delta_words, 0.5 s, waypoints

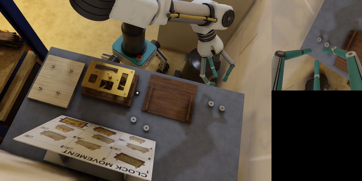R 323 749 355, 41 83 -38, -81 52 27, 35, tips 0 -24 200, 21 12 200, -21 12 200. Base. Camera 872, 0 93 38, 100 0 0

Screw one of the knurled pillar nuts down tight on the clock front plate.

R right 17 down 33 near 54 tipaway 20 ccw 5 tipleft 25 open 1i500500500m500500500 B500500500
